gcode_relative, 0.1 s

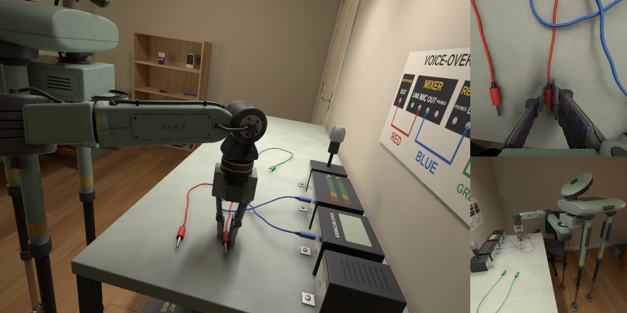R 591 -282 20, 0 0 -100, 100 -5 0, 14. Base. Camera 533 -769 381, 10 93 -36, 99 -5 14

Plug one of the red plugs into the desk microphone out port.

G91 G1 X0.4 Y1.4 Z6.9 A0.0 B0.0 C0.0 S0.0
